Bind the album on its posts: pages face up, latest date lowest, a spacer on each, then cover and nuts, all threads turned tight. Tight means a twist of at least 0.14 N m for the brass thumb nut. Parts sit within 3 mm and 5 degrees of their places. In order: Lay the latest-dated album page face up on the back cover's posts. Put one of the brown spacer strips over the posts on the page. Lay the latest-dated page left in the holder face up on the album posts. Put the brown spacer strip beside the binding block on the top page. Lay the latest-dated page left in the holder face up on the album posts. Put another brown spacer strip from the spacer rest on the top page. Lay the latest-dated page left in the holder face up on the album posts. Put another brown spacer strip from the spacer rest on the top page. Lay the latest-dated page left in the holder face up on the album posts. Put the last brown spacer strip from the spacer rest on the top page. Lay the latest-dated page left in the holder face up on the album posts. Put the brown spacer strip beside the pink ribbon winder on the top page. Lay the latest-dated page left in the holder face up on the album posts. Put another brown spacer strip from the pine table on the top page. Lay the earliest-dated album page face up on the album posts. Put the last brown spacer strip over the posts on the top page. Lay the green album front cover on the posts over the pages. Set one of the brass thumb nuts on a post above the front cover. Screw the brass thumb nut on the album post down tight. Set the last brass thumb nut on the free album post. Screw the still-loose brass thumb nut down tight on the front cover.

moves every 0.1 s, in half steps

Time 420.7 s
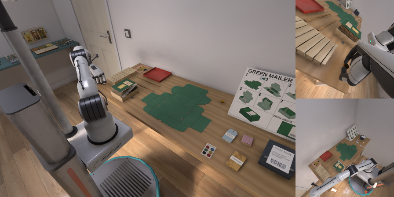C538 R384683548499600500572501430005t524546655i525584657m509561594r486557585l470558576e393590473

R502500498t501505498i501494498r499501497l500501497
Rt501504498i501496498m500501497r499501497
R502496498m500502498r499502498
R505488495500496498500r500502499
R511474493500490500500r500502499
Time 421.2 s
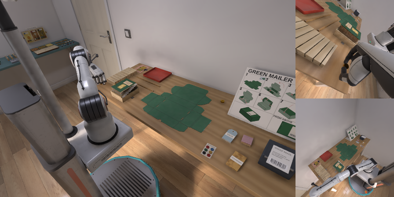C538 R385682548500600500573500431006t525546654i526583657m509564590r486559581l469559573e393590473

R523452489500482500500i500496498
R536434483500474500500t500505498i500495497l500500499
R552428478500470500500t501506498i501494497r500501499
R565430474500468498500t500507498i501493497
R575440471500466498500t501508497m500500499
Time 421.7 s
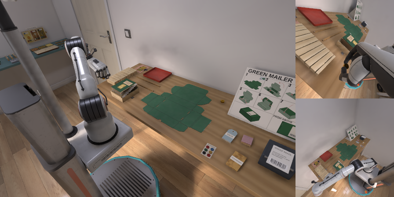C538 R396666544499600500587501451006t525546654i526583656m509564590r486561580l469559572e399569462

R581452468500466498500t501509497i502492497
R589464467500466498500
R591474467498466498500t501509497i502491496
R594484464498466496500
R594494464500466496500
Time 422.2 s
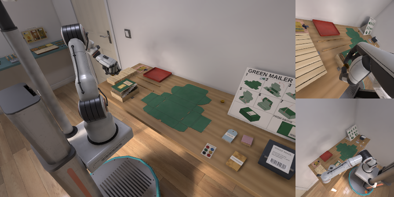C538 R419658536499600500598501481005t524547654i526582657m509564589r486561580l469559572e410550445

R589506467502468498500
R581514470500472498500
R560514477500478498500
R538512485500486498500
R519506492502494496500
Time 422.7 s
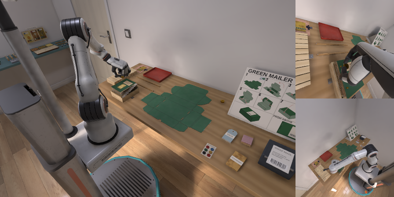C538 R437661530499600500600501505005t524547654i526582656m509564589r486561580l469559572e418543434

R505502495
R500498498500500498500t502507497i501493496
Rt501505499i500495498r499501499
Rt501504499i500496498
Rm500500501r499500500
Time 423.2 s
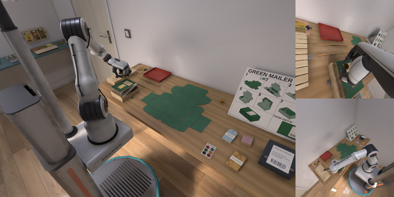C538 R438661530500600500600500506005t525547655i526582657m509564589r485561579l469559572e418543434

R498500500
R497502504r500500501l501500501
R495502509
R495502509
R495502507
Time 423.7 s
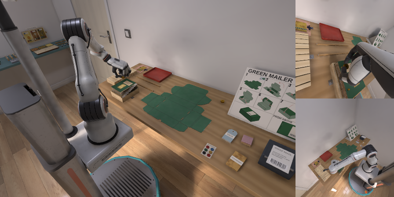C538 R437662532501600500600499506005t525547655i526583657m509564590r485561580l469559573e417544436

R497504506
R499504506502500502500
R500506504
R502506500
R504506498
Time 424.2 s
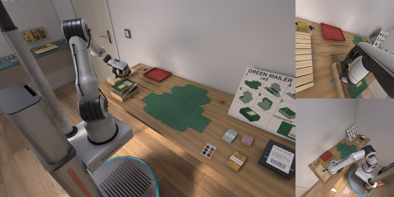C538 R437664533500600500600500506005t525547655i526583657m509564590r485561580l469559573e417545438

R505504495
R503502496
R500500496
hold
R498500498
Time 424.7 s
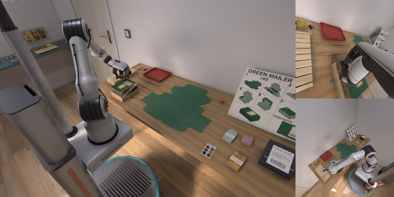C538 R437665533500600500600500506005t525547655i526583657m509564590r485561580l469559573e417545438

R500500500
R502498502
R504498500
R502500498
R500502496
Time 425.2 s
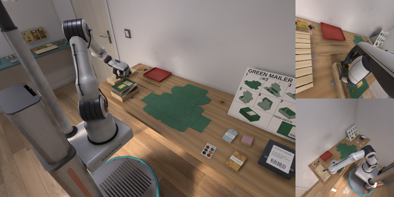C538 R437665533500600500600500506005t525547655i526583657m509564590r485561580l469559573e417545438

R500504496
R500506496
R500510496
R500512496t501506498i501495498r500500499
R502496498t501507497i501494498l500500499
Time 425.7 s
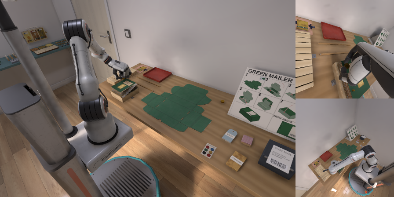C538 R437667533500600501600500506005t525547655i526582656m509564590r486561580l469559573e417546439

R502492496t500507497m500500499
hold
Ri501493497
hold
hold
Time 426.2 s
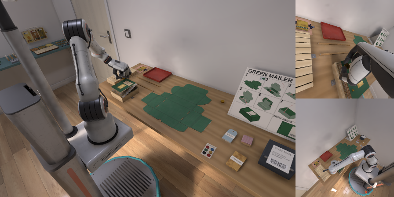C538 R437666533500600500600500506004t525548654i526582656m509564589r486561580l468559572e417546438

R500496498500526500500t501503499i501496498r500501499
R502496498500556500500m500500501r500501500
R502498500498580500500r500500501l501500501
R504498500498596500500t500505498
R502500498498604500500i500495498l501500500
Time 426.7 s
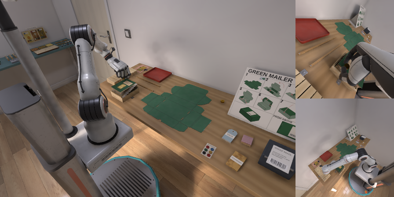C538 R438666533500600500583500444005t525547654i526582656m509564590r486561580l469559573e417554451

R502500498500606500500t500506498r500500499
R502500498500606502500i501494497m500500499
R504500498500602502500t501507498i501493497
R502500496498588502500
R502498496498568502500
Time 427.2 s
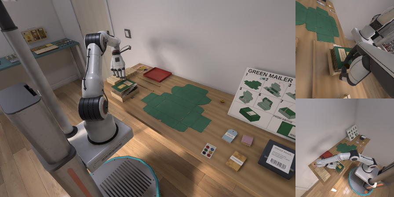C538 R438666533501600499508499400004t525548655i526582656m509564589r486561580l469559572e425569466

R502498496500538502500
hold
hold
R500496498t501505499i501495498
Rt500503499i500497499m500500501
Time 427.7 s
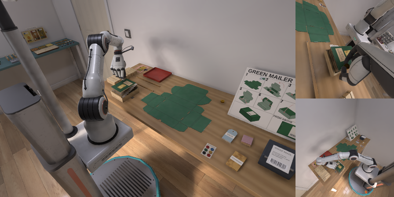C538 R438666533501600499497499400004t525547655i526582657m509564589r486561580l469559572e427570467

R500494498m500499503r500500502l501500502
R502490496r500499502l501499502
R505486491i501496498m500499503r500499502l501499502
R510488487
R518492480
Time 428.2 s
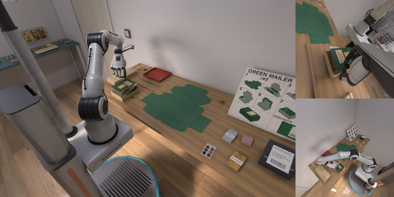C538 R440664531500600500497500400004t525547655i526582657m509563593r486560582l469558575e428568466

R523496473
R525498471
R523498473
R519500475m500500501r499500501l500500501
R515504478
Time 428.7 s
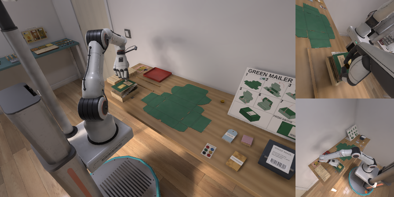C538 R445664525500600500497500400004t525547655i526582657m509562593r486560583l469558575e430563461

R510508487
R503508494l501500500
R500504498
R500500498
hold
hold
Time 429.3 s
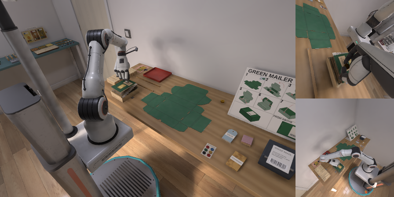C538 R446666524500600499497499400004t525547655i526582657m509563594r485560583l469558575e431563461

hold
hold
R498496496
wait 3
R502502498
R502504498
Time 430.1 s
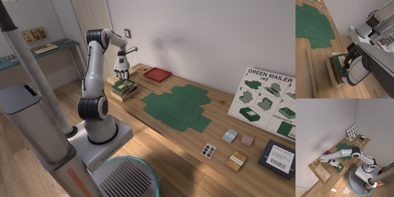C538 R446666524500600500497500400004t525547655i526582657m509563594r485560583l469558575e431563461

R502506498
R502506498
R502506498
R500504498
R500504498
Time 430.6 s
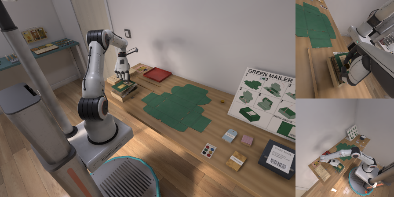C538 R447668524500600499497499400004t525547655i526582657m509563594r485560583l469558575e431564462

R500506496
R500504496
R500498498t501504499
Rm500501499r500500499l501500499
Rt501505498m500501498r500500498
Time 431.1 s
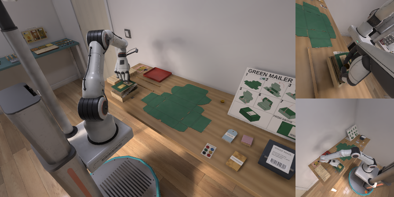C538 R446669524500600499497499400004t525547655i526582656m509563594r485560583l469558575e431564462

Ri500496498r500501498l500501498
Rm500500498
hold
Rt500504499
Rt500501500i500499500
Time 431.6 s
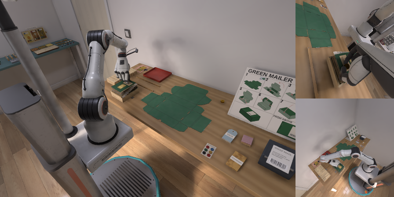C538 R446669524500600499497499400004t525547655i526582656m509563591r486561581l469559573e431564462

Rt500499500i500501500m500500501
Rt500499500
Rt500498500i500502500
Rt500497500i499503500
Rt500494500i499507500m500500502r500499501l500499501
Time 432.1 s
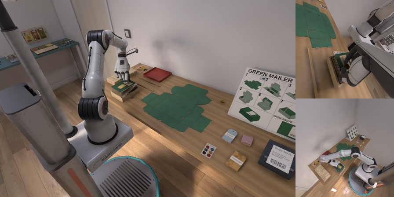C538 R446669524500600499497499400009t525544655i525584656m509563592r486561581l469559574e431564462

Rt499488500i498514500m500499507r500499502l501498505
Rt499488501i498515500m500500508r501496506l500499505
Rt499490501i499512500m499500508r500498509l501499504
Rt499495500i499507500m499499506l501500502
R500496498t500502499i500501500m500499505r500500506l501498506
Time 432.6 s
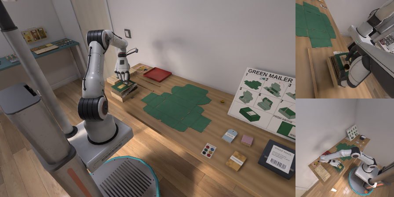C538 R446669524500600500497500400030t523531655i523602656m509562603r486558591l469557579e431564462

Rt500508499i500495500m500499501r500500502l501499504
Rt501511498i501492499m500500496r500501497l501500499
R500496496t501509498i501492498r500500496
Rt500499501i500499501m500500503r500499502l500500502
Rt500497501i500500501m500500504
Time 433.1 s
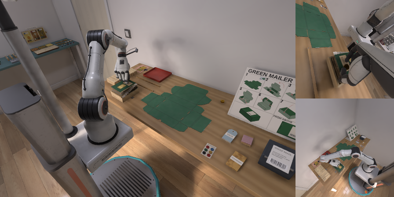C538 R446668524500600500497500400017t524540654i524594656m509561603r486557592l470556582e431564462

Rt500496502i500502502r500500503l500500503
R496498498m500500501r500500501l501500501
R492498499t500499500
R490498499m500500501
R490498499
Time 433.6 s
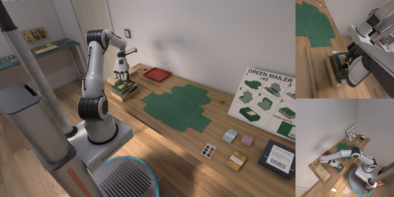C538 R445668524501600499497500400020t524537654i524596657m509561605r486557594l470556584e430564462

R492500497
R496502497
R500504498
R500506498
R500498498i499501500
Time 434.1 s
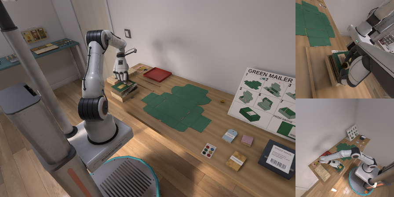C538 R444669524501600499497499400020t524537654i525595656m509562605r486557594l470556584e430564462

hold
hold
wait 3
Rt500503500i500498500
Rt500505500i500495500
hold
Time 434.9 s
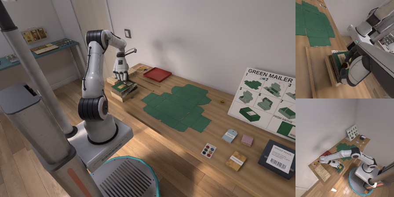C538 R444669524500600499497499400016t524541654i524593656m509561605r486557594l470556584e430564462

Ri500495500
Rt500501500i500495500
Rt500501500
Rt500502500i501495500
Rt500503500i501495500
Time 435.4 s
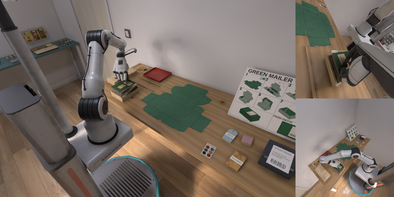C538 R444669524500600499497499400010t524543655i525588657m509561605r486557594l470556584e430564462

Rt500504500i501495500
Rt500501499i500499499
Rt501504497i500496497m500500496r500501497l500500497
Rt501508496i501493496r500500496
Rm500500495r500500496l501500496
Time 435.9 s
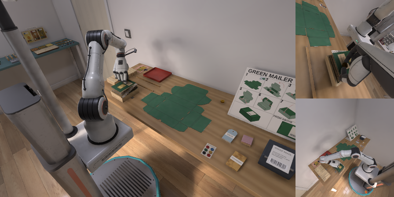C538 R444669524500600499497499400008t524545653i525586656m509561602r486557590l470556581e430564462

R502490496t501508498i501492497m500500495r500500496l501501496
R500480496t501508498r500500496
R500472498i501492497m500500496r500501496l501501497
R500470498m500500496r500501496l500501497
R500480498
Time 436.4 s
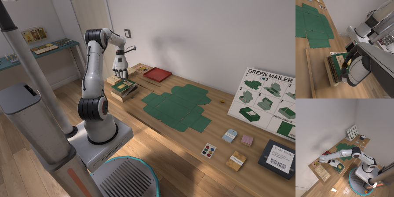C538 R444663524500600500497500400008t524545654i525586656m509562595r487557584l470558576e429563461

Rm500500496r499501496l500501497
Rm500501496l500501497
hold
R500496498m500502498r500502498l500501498
R494486503
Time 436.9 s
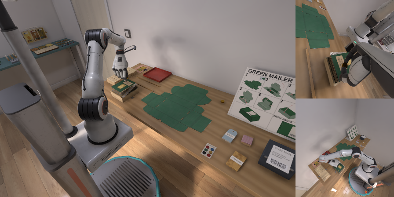C538 R444663525500600499497499400008t524545654i525586656m509563590r486559580l469559573e429563461

R483478508
R468480518502502502500m500500499r499502499
R459490525
R465504524
R478516515
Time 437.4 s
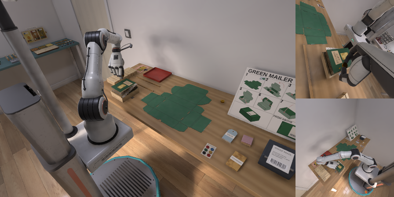C538 R435661530500600500496500400009t524545654i525586656m509564589r485561579l469559572e427565463

R489512505
hold
hold
hold
R502498498
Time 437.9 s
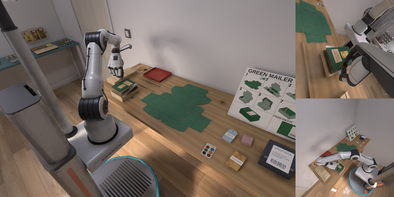C538 R434662531500600500496500400009t524545654i525586656m509564589r485561579l469559572e426567464

R504502500
R506504499
R508506499500498500500
R508506501
R508506499
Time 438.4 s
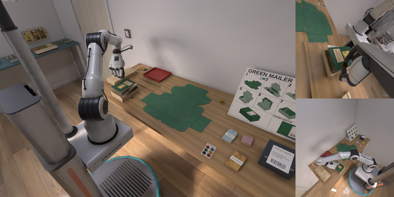C538 R436664532500600500497500400009t524545654i525586656m509564589r485561579l469559572e427568465

R508506499
R506506497
R502506496
R497504494
R497502494
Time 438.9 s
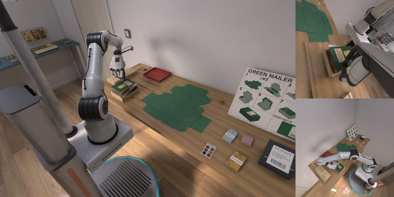C538 R437666531500600500497500400009t524545654i525586656m509564589r485561579l469559572e427568466

hold
R500500498
hold
R502500498
hold
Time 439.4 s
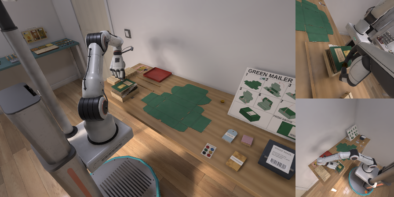C538 R437666531500600500497500400009t524545654i525586656m509564589r485561579l469559572e427568466

hold
R502498496
R500500496
R500502498
R500504498
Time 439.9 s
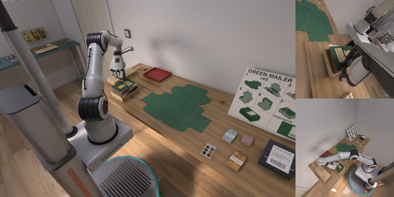C538 R437667531500600500497500400009t524545654i525586656m509564589r485561579l469559572e427568466

R500506498
R500508498
R500508498
R500496498
hold
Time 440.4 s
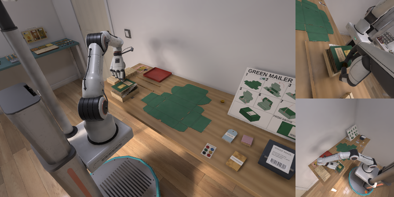C538 R437668531500600500497500400009t524545654i525586656m509564589r485561579l469559572e427569466

hold
hold
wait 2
R500498498500528500500
R500498498500554500500
R502498500500564500500t502507497i501493497
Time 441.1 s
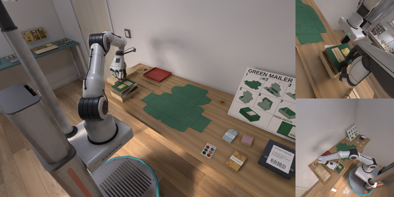C538 R437668531500600500472500404008t524545654i525585656m509564589r485561579l469559572e430570467

R502498500502562500500t502506498i501494498
R502498498502538502500
hold
hold
R500500496t502504498i501496498
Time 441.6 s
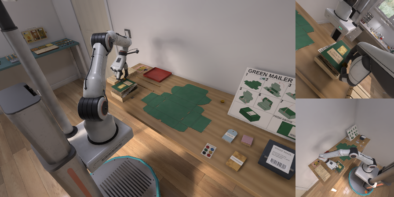C538 R437668532500600500451500413008t524545654i525585656m509564589r485561579l469559572e434569466

R500504496500498500500t500502499i500499499
R500504496500490500500t500499500i500501500
R502502496500480500500t500499500
R499500494500462500500t500498500i500502500
R499500494500442500500t500498500i500502500
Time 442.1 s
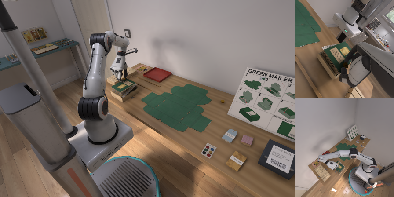C538 R437668531499600500471500404012t524542654i525587656m509564589r485561579l469559572e432569466

R500498496500422498500t500498500i500503500
R499498494500406498500
R499498494500396498500
R501496494500394496500t500501500i499501500m500499503r501499502l500499502
R502496496500396496500
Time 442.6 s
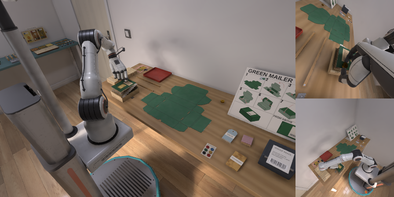C538 R437669530499600500557501418014t524541654i525590656m509563590r486560581l469559573e421562460

R502498496500398498500
R503498496500396498500
R504498498502396498500
R504498498502396498500i500501501
R504498498502398498500r499500500
